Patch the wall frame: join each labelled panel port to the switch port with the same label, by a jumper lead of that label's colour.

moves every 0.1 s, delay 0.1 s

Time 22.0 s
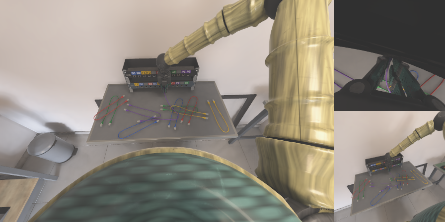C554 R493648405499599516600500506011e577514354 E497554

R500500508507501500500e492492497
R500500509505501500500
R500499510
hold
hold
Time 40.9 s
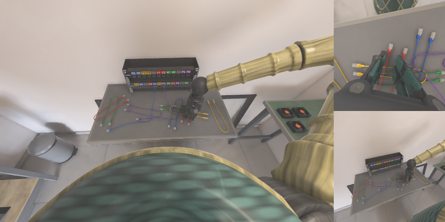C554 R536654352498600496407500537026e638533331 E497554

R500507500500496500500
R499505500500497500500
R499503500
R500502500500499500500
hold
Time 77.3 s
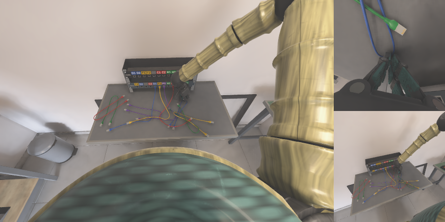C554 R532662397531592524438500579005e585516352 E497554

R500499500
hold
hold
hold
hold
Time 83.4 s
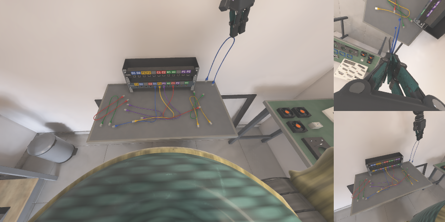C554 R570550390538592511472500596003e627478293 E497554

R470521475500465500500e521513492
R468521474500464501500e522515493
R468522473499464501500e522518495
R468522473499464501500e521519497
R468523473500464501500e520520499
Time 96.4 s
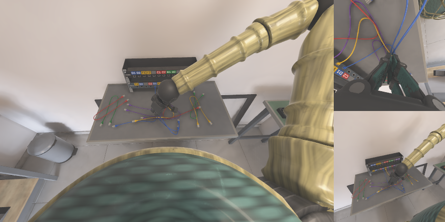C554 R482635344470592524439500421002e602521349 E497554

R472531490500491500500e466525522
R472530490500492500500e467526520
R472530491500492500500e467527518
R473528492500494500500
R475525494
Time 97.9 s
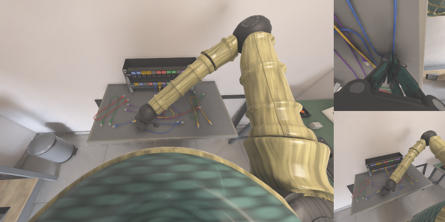C554 R459661336467592521446500416002e573545365 E497554

R521499503500521500500e514513500
R520500503500521500500e511511500
R517502502500518500500e507510500
R514505502500515499500e504510501
R508503501500509499500
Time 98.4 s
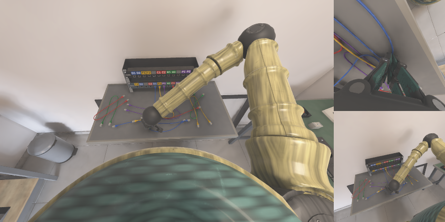C554 R470661338477592532419499442002e580551365 E497554

hold
hold
hold
R500501500500500500524
hold
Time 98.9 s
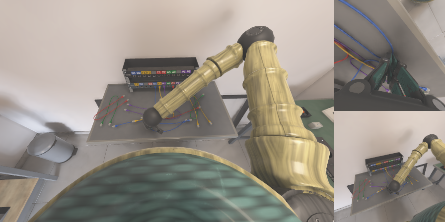C554 R472662338480592533414500448003e580552365 E497554

hold
hold
R500495501500500500490
R501483501500501500490
R509476503500509500500e510486495
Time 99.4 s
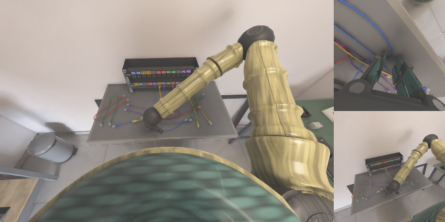C554 R472660338480592533414500449027e580549364 E497554

R522479506500522500510e517493495
R534487511500533500500e519500495
R539494513500539500510e519504496
R540498513500541500500e518507496
R541499513501541500500e518508495
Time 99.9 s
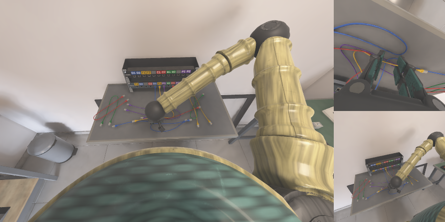C554 R485652343496592538401500490031e589548362 E497554

R542499513501541499500e522508495
R542499513500542499500e525508494
R541499513500542500500e526507491
R541499512500541500500e528507489
R541498512500541499500e530507488
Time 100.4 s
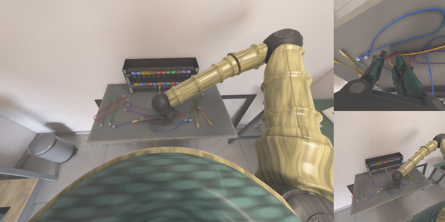C554 R507652350523592531421499561027e602552359 E497554

R541498512500542499500e532506486
R540500512500542499500e532507485
R540499512500541500500e533506482
R540499511500540500500e537506479
R540499511500541500500e536507477
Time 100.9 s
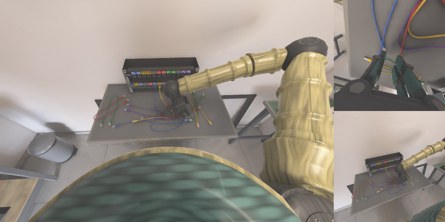C554 R528651357538592506486500599027e620556351 E497554

R540498512500541500500e536506475
R539498512499540500500e535505474
R538498511499540500500e533506473
R538499511500540499500e532506472
R532503510500537499500e529508474
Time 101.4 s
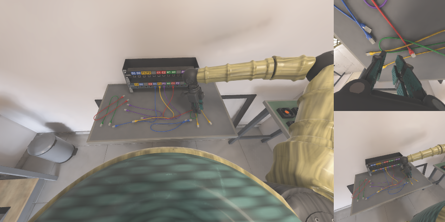C554 R552650364529592475564501576027e643560334 E497554

R523508507500531500500e521508480
R513513504500524500500e512508488
R505513502500518499500e508508493
R501511501501512499500
R500509500501508500500
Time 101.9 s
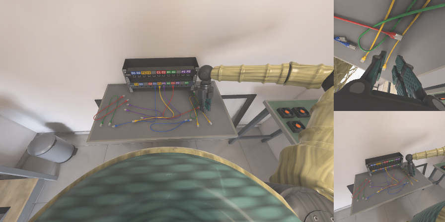C554 R561655367515592464592500540027e650564328 E497554

R500506500500505500500
R500504500500503500500
R499503500500502500500
R499502499500502500500
hold
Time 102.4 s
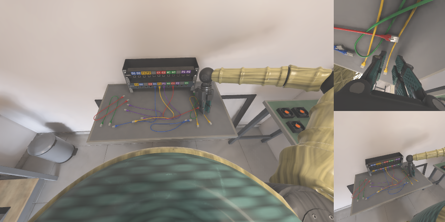C554 R561659367512592463595500530027e651565327 E497554

hold
hold
R499500500500500500487
R498501500
R498503500
R499504500
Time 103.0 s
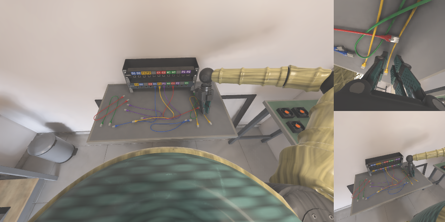C554 R561659367512592463596500529014e650566327 E497554

R499504499
R499505499
R499505500
R500503500
R500502500
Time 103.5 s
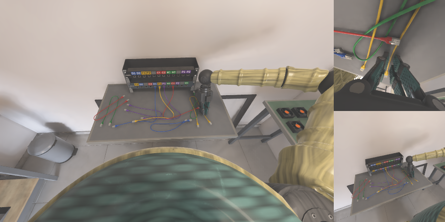C554 R560662367512592463596500529014e650566328 E497554

R500502500
R499502500
R499500500
hold
hold
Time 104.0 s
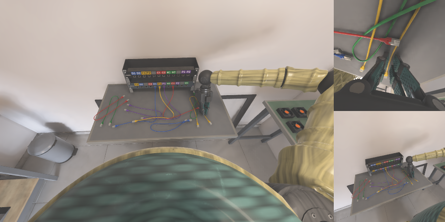C554 R560662367512592463596500529013e650566328 E497554

hold
hold
hold
R500500500500500500486
hold
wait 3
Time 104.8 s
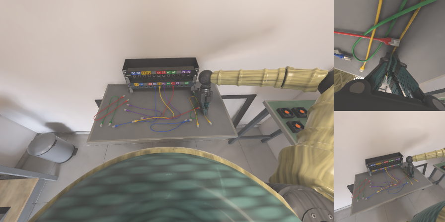C554 R561662367512592463596500529003e650566328 E497554

hold
R506493499500502500500
R515488497500504500500
R525487491500509500500
R531491484500514500500
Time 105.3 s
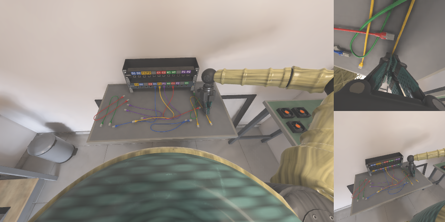C554 R565659366510592462597500525003e653565325 E497554

R534494483500513500500e530503460
R535498484500510500500e527507461
R535502486500507500500e523506463
R532505488499504500500
R521510492499502500500
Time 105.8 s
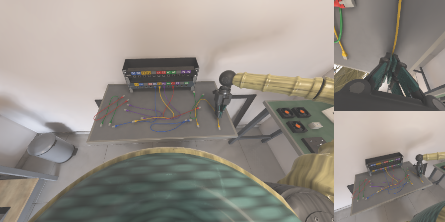C554 R584657358502592462600501506003e667565305 E497554

R510513497500501499500
R502511499
R500504500
hold
hold
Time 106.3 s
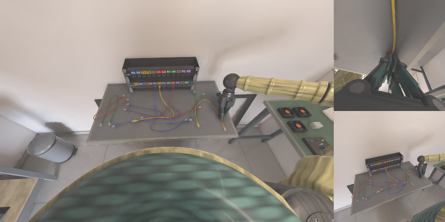C554 R588661357502592461600500505003e670567301 E497554

hold
R499500500
R499500500500500500523
hold
hold
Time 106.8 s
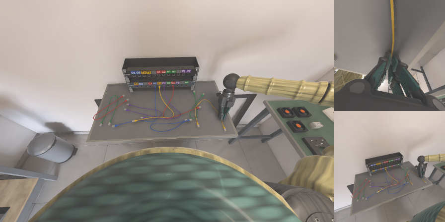C554 R588661357502592462600500505024e670567301 E497554

hold
R500497500500500500490
R499486501500499500490
R496476507500493500500
R491476521500481500511
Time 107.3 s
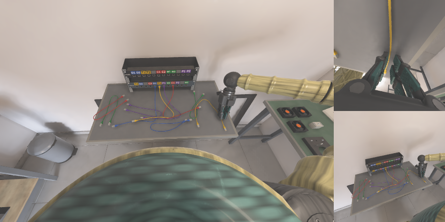C554 R587656358503592462600500509016e669565301 E497554

R486482535499469499500e475487541
R483489544499462499500e468488548
R482493547500459499500e466491547
R482493547501458500500e466491542
R482495545501459500500e468491536
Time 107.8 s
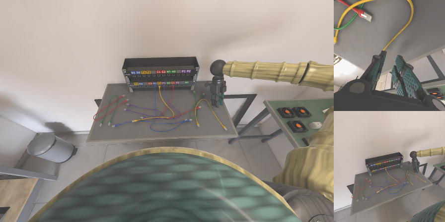C554 R580650378525592470577500564027e657560319 E497554

R484499539501464499500e472494529
R487503531501470499500e480496520
R492510520501478500500e488501512
R496514511501485500500e495504506
R499514505501491500500
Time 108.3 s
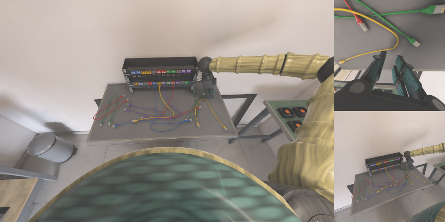C554 R573652395537592488530500595027e643558334 E497554

R499511502501495500500
R499507500500497500500
R500504500
R500503500
hold
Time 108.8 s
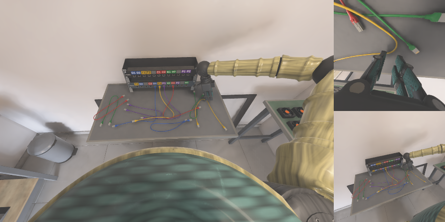C554 R573657396538592490525500597027e642559335 E497554

R499501499
R499500499500499500500
hold
hold
R499500500500501500492
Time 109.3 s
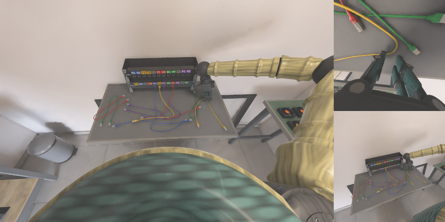C554 R573657395538592490524500597027e642559335 E497554

R497501501500502500500
R495501502500503500500
R494501503500504500500
R495501503501504500500
R497502501
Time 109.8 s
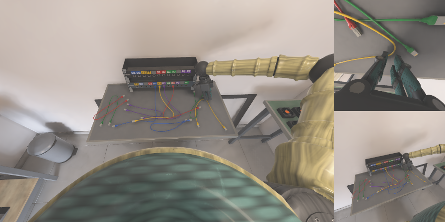C554 R571657396537592489529500596019e641559336 E497554

R499504500
R500505500
R500506500
R500505500e502506499
R500503500
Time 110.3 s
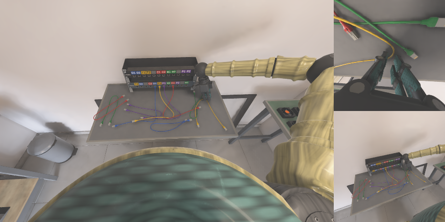C554 R571660397537592489530500595019e640561337 E497554

R500502500
R499502500
R499503499
R499502499
R499500500
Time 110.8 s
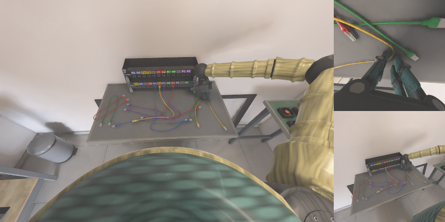C554 R571661397537592489530499595018e640562337 E497554

hold
hold
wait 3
R500500499500500500481
hold
hold
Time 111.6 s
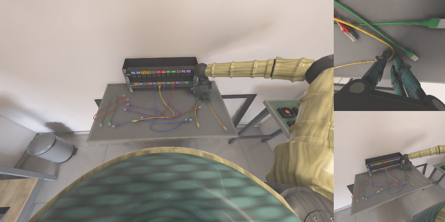C554 R571661397537592489530500595014e640562337 E497554

hold
hold
R499499500
hold
hold
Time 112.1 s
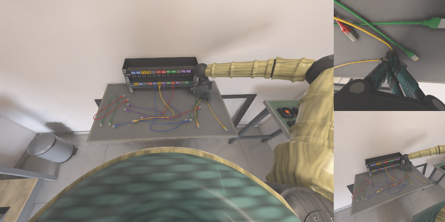C554 R571661397537592489530500595003e640562337 E497554

hold
R503488501
R506476502500499500500
R508464503500497500500e510485489
R509458504499495500500e509484489
R509455505499494500500e509482488
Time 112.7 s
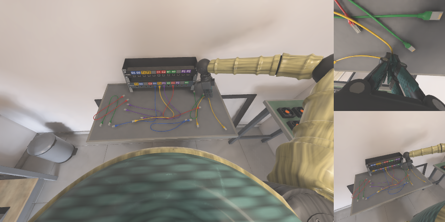C554 R574650398537592490527499596003e643556333 E497554

R509455506500493500500e507482489
R509455508500493499500e507482489
R510454509500493499500e504481491
R510454509500493500500e505483490
R510454508500493500500e505485490
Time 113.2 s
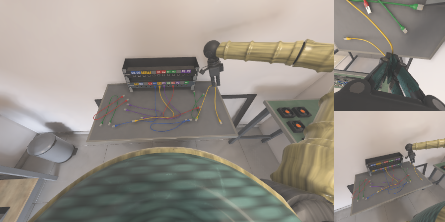C554 R579625402538592495514500599003e647546327 E497554

R510455506500493499500e504484490
R509454504500493499500e503482490
R509455503500493500500e505486489
R509458501500494500500
R508466500500495500500e502481489
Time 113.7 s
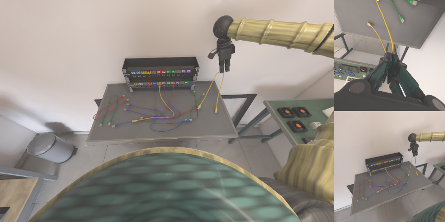C554 R585601405538592500501500600003e650538321 E497554

R505473500500496499500e498476491
R503480500500497499500e497479493
R502485500500498500500e498484494
R502489500500498500500e498487495
R502492500e498490497
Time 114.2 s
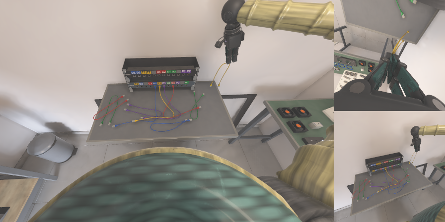C554 R587589405539592502495500600003e650528317 E497554

R501495500e499494498
R500496500
R499496499
R499497499500499500500
hold
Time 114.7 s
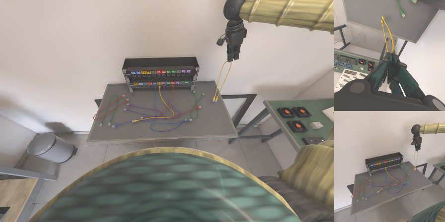C554 R588587405539592503494500600003e649526316 E497554

hold
hold
hold
hold
hold
